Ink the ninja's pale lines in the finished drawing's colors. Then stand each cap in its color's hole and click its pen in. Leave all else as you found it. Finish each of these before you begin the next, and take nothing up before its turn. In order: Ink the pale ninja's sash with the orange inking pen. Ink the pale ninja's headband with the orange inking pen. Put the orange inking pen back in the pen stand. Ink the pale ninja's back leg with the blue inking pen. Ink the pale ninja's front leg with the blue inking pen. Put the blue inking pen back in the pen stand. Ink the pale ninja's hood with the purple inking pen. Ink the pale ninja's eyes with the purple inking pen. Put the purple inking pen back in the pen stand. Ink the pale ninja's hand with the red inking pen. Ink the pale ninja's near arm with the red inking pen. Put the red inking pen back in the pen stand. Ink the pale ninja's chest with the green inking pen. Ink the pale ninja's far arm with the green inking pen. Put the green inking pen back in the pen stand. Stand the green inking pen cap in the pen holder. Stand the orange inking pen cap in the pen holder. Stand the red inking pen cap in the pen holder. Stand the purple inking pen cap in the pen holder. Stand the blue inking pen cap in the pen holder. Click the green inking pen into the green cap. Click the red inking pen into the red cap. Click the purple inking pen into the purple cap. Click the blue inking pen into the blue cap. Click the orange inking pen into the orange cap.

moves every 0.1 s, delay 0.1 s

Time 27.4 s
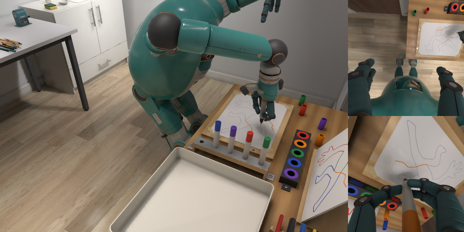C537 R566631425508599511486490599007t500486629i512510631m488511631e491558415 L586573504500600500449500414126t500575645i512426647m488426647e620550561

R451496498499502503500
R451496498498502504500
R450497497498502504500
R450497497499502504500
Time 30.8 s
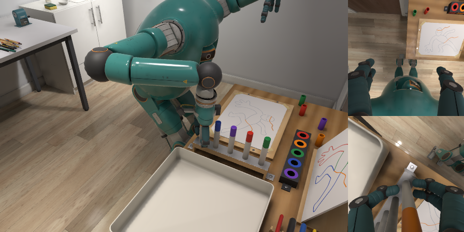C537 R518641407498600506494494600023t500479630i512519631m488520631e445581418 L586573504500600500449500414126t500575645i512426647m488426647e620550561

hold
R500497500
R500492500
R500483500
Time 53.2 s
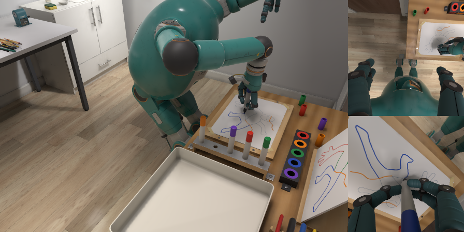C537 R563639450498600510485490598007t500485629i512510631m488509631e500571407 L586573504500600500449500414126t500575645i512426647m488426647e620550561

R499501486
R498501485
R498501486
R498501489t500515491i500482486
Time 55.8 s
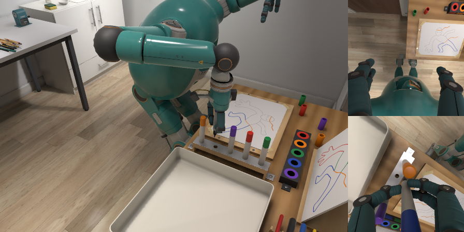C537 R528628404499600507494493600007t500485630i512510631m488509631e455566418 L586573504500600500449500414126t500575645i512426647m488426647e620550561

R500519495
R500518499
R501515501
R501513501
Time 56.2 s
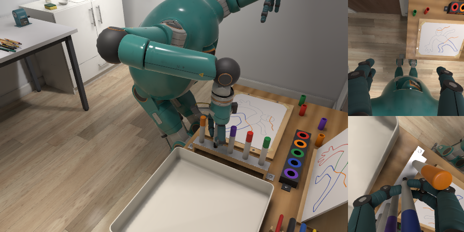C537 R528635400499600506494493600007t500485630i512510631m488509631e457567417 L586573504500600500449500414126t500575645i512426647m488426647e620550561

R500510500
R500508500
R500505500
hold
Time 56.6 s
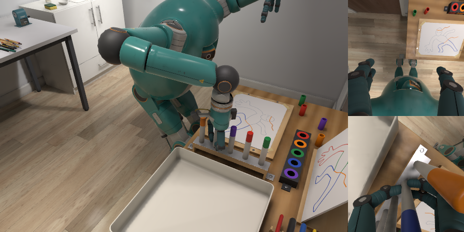C537 R528641401499600506494494600007t500485630i512510631m488509631e458567416 L586573504500600500449500414126t500575645i512426647m488426647e620550561

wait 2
Rt500506497i500493495m500495497
Rt500499500i500499500m500499500
Rt500498500i500502500m500502500
Rt500497500i500503500m500503500
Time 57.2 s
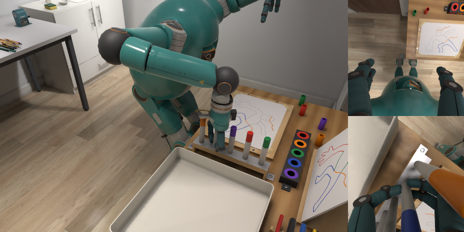C537 R528641401499600506494494600007t500485630i512510631m488509631e458567416 L586573504500600500449500414126t500575645i512426647m488426647e620550561

Rt500496500i500504500m500504500
Rt500493500i500509499m500510499
Rt500496499
R500500500t500499499i500505499m500506499
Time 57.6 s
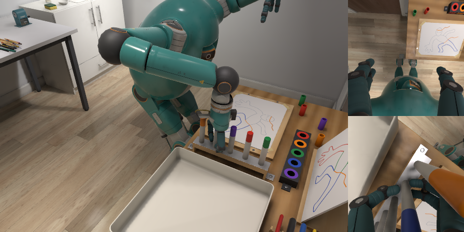C537 R528641401499600506494494600020t500479630i512516631m488515631e458567416 L586573504500600500449500414126t500575645i512426647m488426647e620550561

Rt500501500
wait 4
R500500500
R500497500
R500492500
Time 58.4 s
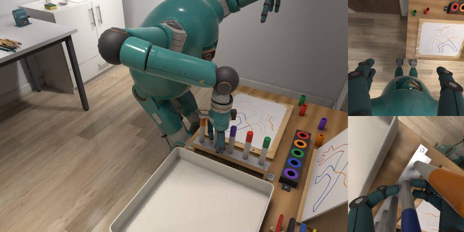C537 R528641401499600506494494600023t500479630i512519631m488519630e458567416 L586573504500600500449500414126t500575645i512426647m488426647e620550561

R500484500
R500474500
R500466500
R500460500
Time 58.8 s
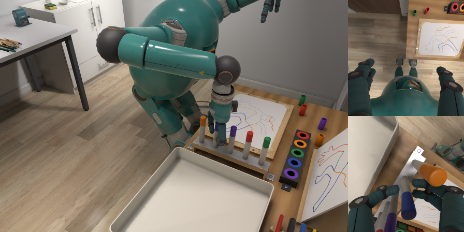C537 R528632401499600506494494600023t500479630i512519631m488519630e457567417 L586573504500600500449500414126t500575645i512426647m488426647e620550561

R500457500
R500456500
R507467496
R518487489
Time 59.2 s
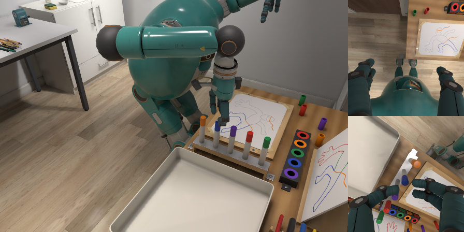C537 R528615401499600506494494600023t500479630i512519631m488519630e457566417 L586573504500600500449500414126t500575645i512426647m488426647e620550561

R523502486
R519506488
R513505492
R507503496
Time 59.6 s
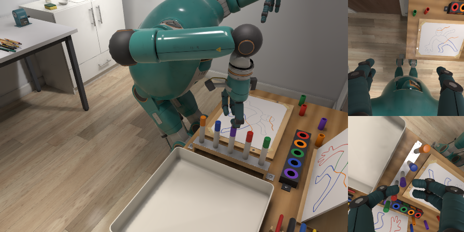C537 R536613395499600506494493600023t500479630i512519631m488519630e466567413 L587574504500600500449500414126t500575645i512426647m488426647e620550561

R504502498
R502501498
hold
hold
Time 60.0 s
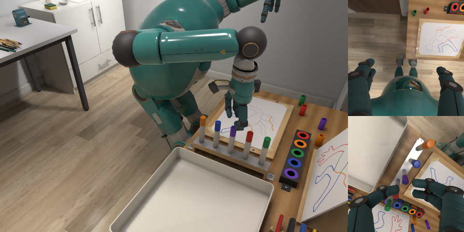C537 R538614394499600506494494600023t500479630i512519631m488519630e468567412 L586573504500600500449500414126t500575645i512426647m488426647e620550561

hold
R500500500500501500500
hold
hold
R500505500
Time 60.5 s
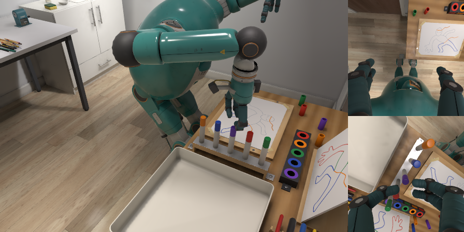C537 R538614394499600506495494600023t500479630i512519631m488519630e468567412 L586573504500600500449500414126t500575645i512426647m488426647e620550561

R500510500
R500519501
R500528501
R500534500
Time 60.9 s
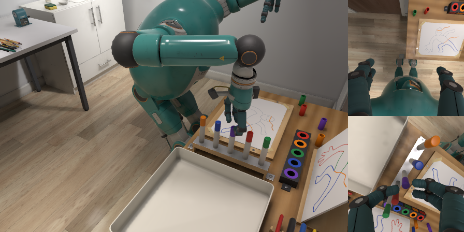C537 R538618394499600506494494600023t500479630i512519631m488519630e467568412 L586573504500600500449500414126t500575645i512426647m488426647e620550561

R499536500
R500534500
R500530500
R500522500
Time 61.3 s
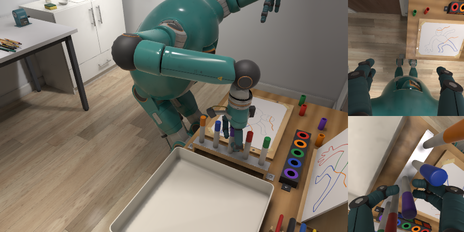C537 R538635394499600506494494600023t500479630i512519631m488519630e467569412 L586573504500600500449500414126t500575645i512426647m488426647e620550561

R500514500t500505500i500496500m500496500
R500510500t500506500i500495500m500495500
R500507500i500495500
R500504500t500504500i500495500m500495500
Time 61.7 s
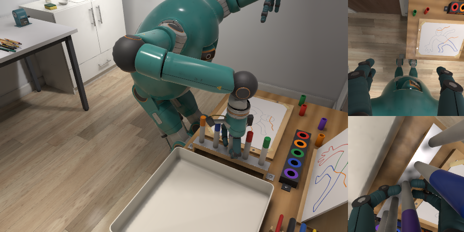C537 R538641394499600506494494600016t500483630i512516631m488516630e468570411 L586573504500600500449500414126t500575645i512426647m488426647e620550561

Rt500498500i500495500m500495500
R500503501500500500500i500495500m500495500
Ri500495500m500495500
Ri500498500m500495500
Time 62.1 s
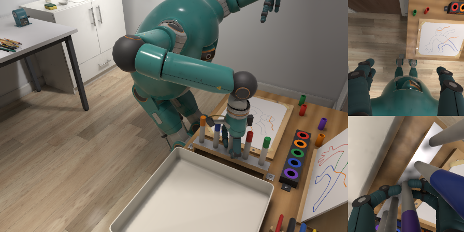C537 R538641394500600506494494600011t500483630i512511631m488511631e468570411 L586573504500600500449500414126t500575645i512426647m488426647e620550561

Rt500501500m500499500
Rt500508496i500495497m500496497
R499503499t500514492i500490494m500491494
Rt500518489i500486491m500487492
Rt500516490m500487492
R499502500t500517489i500484490m500486491
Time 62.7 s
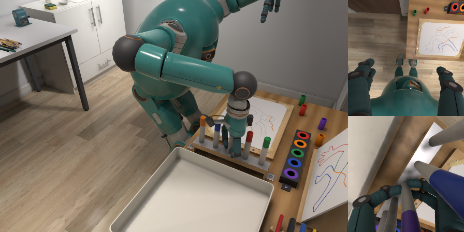C537 R538641394500600506494494600007t500485629i512510631m488509630e468570411 L586573504500600500449500414126t500575645i512426647m488426647e620550561

R499498500m500485491
R499491500
R500478500
R500470502
R499472514
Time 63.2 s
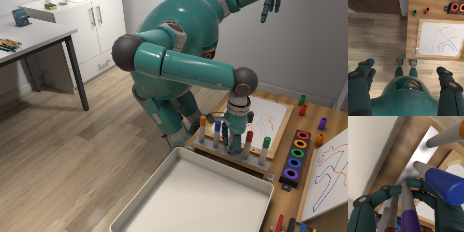C537 R538637394499600506494494600007t500485630i512510631m488509631e467570411 L586573504500600500449500414126t500575645i512426647m488426647e620550561

R500479529
R508489539500499500500
R519498542501498500500
R532503539e530505490
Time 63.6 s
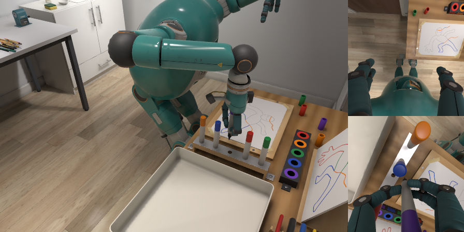C537 R539628405500600505494495600007t500485630i512510631m488509631e466568413 L586573504500600500449500414126t500575645i512426647m488426647e620550561

R540506534501498501500e542505488
R544506532501497500500e547508489
R543506532502497500500e549510492
R542506531502497500500e549508496
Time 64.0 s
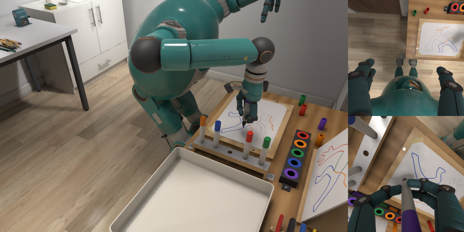C537 R556630421499600506490494599007t500485630i512510631m488509631e482571408 L586573504500600500449500414126t500575645i512426647m488426647e620550561

R543506531501497500500e550506500
R539505528501497500500
R534505525
R524506517501499499500
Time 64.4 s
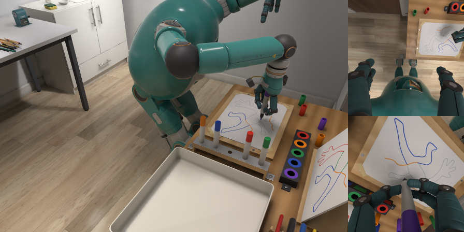C537 R574632434498600508486492599007t500485630i512510631m488509631e504574407 L587574504500600500449500414126t500575645i512426647m488426647e620550561

R514508510501499499500
R506508504
R501507501
R500504500
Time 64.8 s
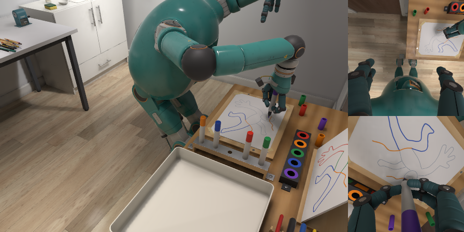C537 R582635439498600509485491598007t500485630i512510631m488509631e513577408 L586573504500600500449500414126t500575645i512426647m488426647e620550561

R500502500
hold
hold
hold
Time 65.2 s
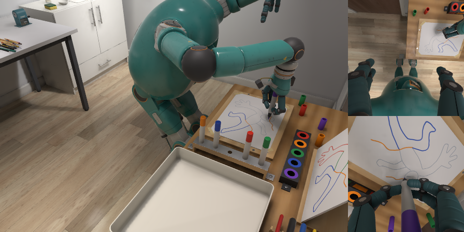C537 R582636439498600509485491598007t500485630i512510631m488509631e513577408 L586573504500600500449500414126t500575645i512426647m488426647e620550561

R500503501
R500506501
R500506501
R500505500
R500504500
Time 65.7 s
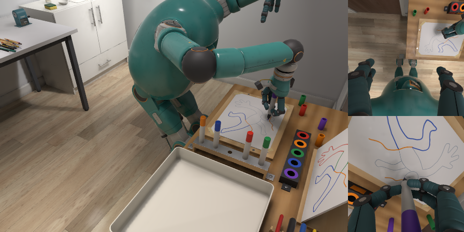C537 R582638439498600509485491598007t500485630i512510631m488509631e513578408 L586573504500600500449500414126t500575645i512426647m488426647e620550561

R500503500
R498501501
R496501502
R493501504
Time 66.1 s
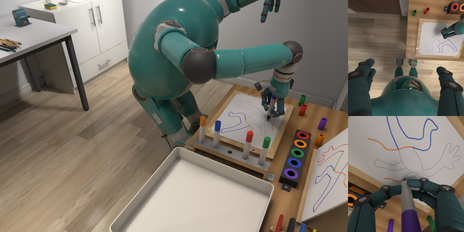C537 R581639440498600509485491598007t500485630i512510631m488509631e513578408 L586573504500600500449500414126t500575645i512426647m488426647e620550561

R491501506t500517489i500483488
R492501508
R493501509
R495501509
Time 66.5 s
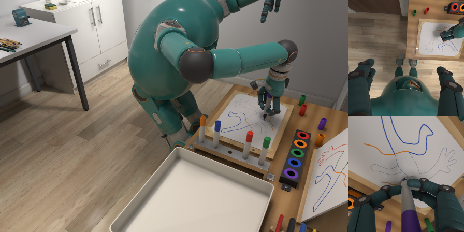C537 R579639442499600509484491598007t500485630i512510631m488509631e511578407 L586573504500600500449500414126t500575645i512426647m488426647e620550561

R497501510
R500501510
R502501510
R504501509
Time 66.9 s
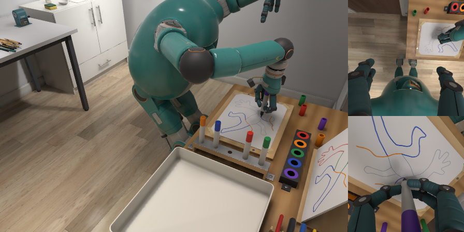C537 R577639446499600509485491598007t500485630i512510631m488509631e511578408 L586573504500600500449500414126t500575645i512426647m488426647e620550561

R506501507e509498502
R508501505
R509501504
R510501502
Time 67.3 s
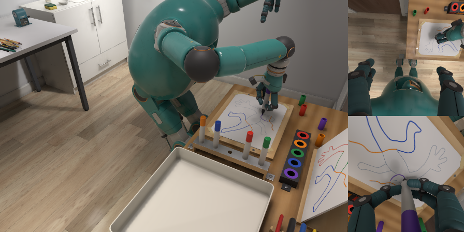C537 R579639449498600509485491598007t500485630i512510631m488509631e515578409 L586573504500600500449500414126t500575645i512426647m488426647e620550561

R511501500
R511501498
R511501496
R511501494
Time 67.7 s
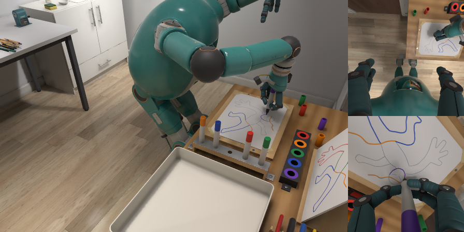C537 R584639449498600509485491598007t500485630i512510631m488509631e519578410 L586573504500600500449500414126t500575645i512426647m488426647e620550561

R510501492
R507501491
R505501491
R503501490
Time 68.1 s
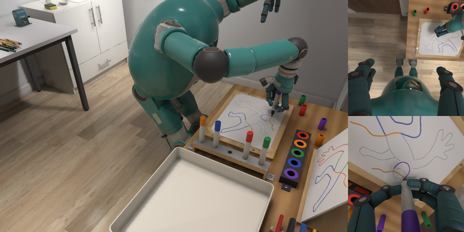C537 R588639446498600509485491598007t500485630i512510631m488509631e521579410 L586573504500600500449500414126t500575645i512426647m488426647e620550561

R502501489
R499501489
R497501490
R494501492
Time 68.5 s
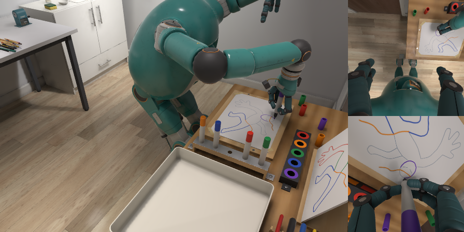C537 R589639442498600509484491598007t500485630i512510631m488509631e520579410 L586573504500600500449500414126t500575645i512426647m488426647e620550561

R493501493
R491501495
R490501497
R490501500
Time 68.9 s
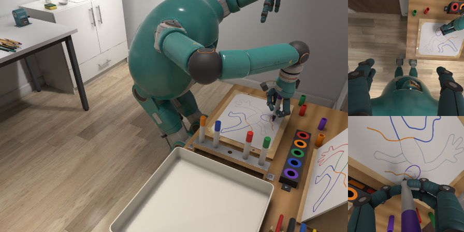C537 R586639439499600509485491598007t500485630i512510631m488509631e516579409 L586573504500600500449500414126t500575645i512426647m488426647e620550561

R491501501
R492501502
R494501502e496496499
R496499502
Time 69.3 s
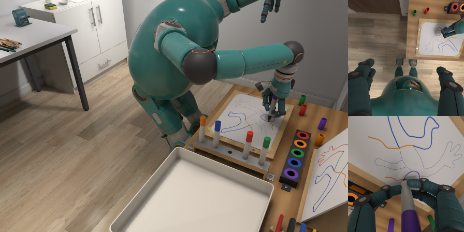C537 R582639439499600509485491598007t500485630i512510631m488509631e513579408 L586573504500600500449500414126t500575645i512426647m488426647e620550561

R499497501
R501497501
R501498502t500516490
R501500503
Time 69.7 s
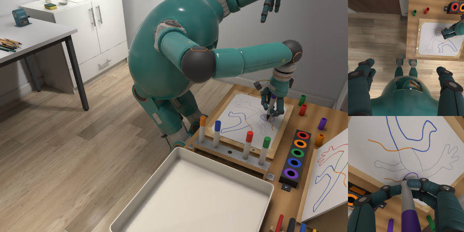C537 R581638440498600509485491598007t500485630i512510631m488509631e512578408 L586573504500600500449500414126t500575645i512426647m488426647e620550561

R501501503
R501502502
R500504501
R500503501
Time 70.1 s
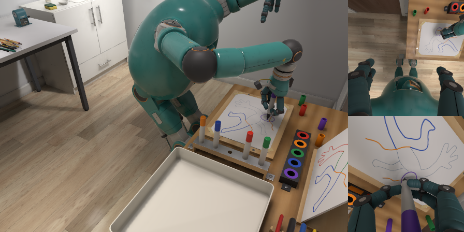C537 R582639441498600509485491598007t500485630i512510631m488509631e513578408 L586573504500600500449500414126t500575645i512426647m488426647e620550561

R500501503
R500501506
R500501507
R500501506
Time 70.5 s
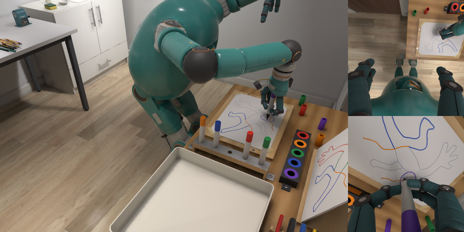C537 R582639442498600509485491598007t500485630i512510631m488509631e514578408 L586573504500600500449500414126t500575645i512426647m488426647e620550561

R500501505
R500499503
R500497502
R501497502
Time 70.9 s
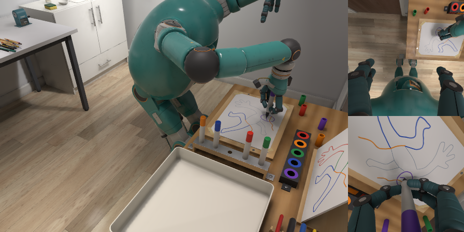C537 R582639444498600509485491598007t500485630i512510631m488509631e515578408 L586573504500600500449500414126t500575645i512426647m488426647e620550561

R502498503
R502500503
R502501503
R501503502
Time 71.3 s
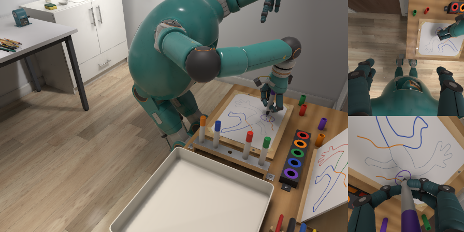C537 R582638445498600509484491598007t500485630i512510631m488509631e515578409 L586573504500600500449500414126t500575645i512426647m488426647e620550561

R501504501
R502503501
R503501501
R505501502
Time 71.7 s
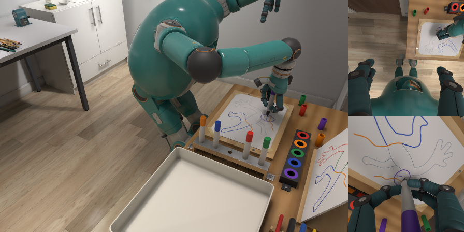C537 R583639446498600509485491598007t500485630i512510631m488509631e516578409 L586573504500600500449500414126t500575645i512426647m488426647e620550561

R506501504
R505501504
R504501503
hold
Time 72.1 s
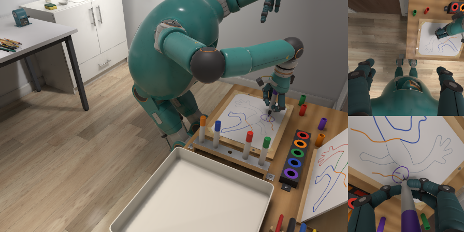C537 R585639447498600509485491598007t500485630i512510631m488509631e519579410 L586573504500600500449500414126t500575645i512426647m488426647e620550561

hold
Ri500482487
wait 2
R501496500
R499490499
R493484494
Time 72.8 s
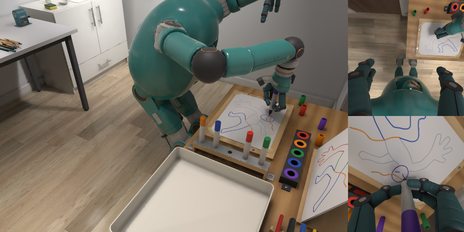C537 R586639447498600509485491598007t500485630i512510631m488509631e519579410 L586573504500600500449500414126t500575645i512426647m488426647e620550561

R484480487
R473485479500501500500e467488493
R463493471499502500500e456490492
R458496467499502500500e447492493
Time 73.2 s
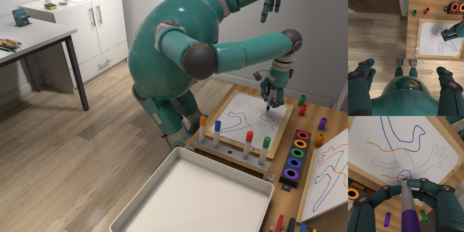C537 R581632444499600509485491598007t500485630i512510631m488509631e511575408 L586573504500600500449500414126t500575645i512426647m488426647e620550561

R457495467499502500500
R457497468499502500500
R458496468499502500500
R458496467500502500500
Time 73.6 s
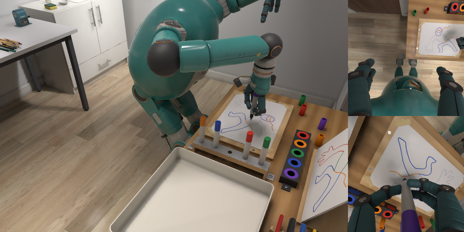C537 R560630428500600508488493599007t500485630i512510631m488509631e487571407 L586573504500600500449500414126t500575645i512426647m488426647e620550561

R459495466500502500500
R464496465499502501500
R470497462
R484498458
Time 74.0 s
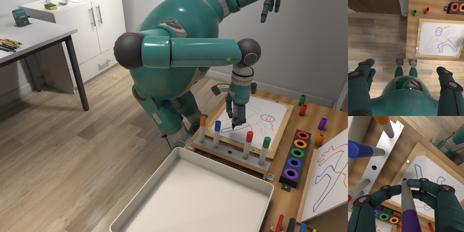C537 R542628414500600507492493599007t500485630i512510631m488509631e467568412 L586573504500600500449500414126t500575645i512426647m488426647e620550561

R497501458
R502509468499500500500
R501516481
R501519492
